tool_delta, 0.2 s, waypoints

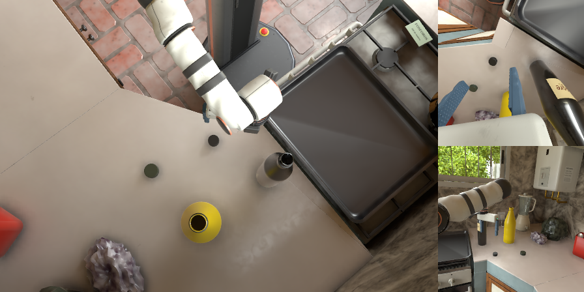R 71 861 226, -2 100 2, 99 3 -13, 96. Camera 1030, 0 98 19, 100 0 0

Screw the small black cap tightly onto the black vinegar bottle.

R479479543500499528500
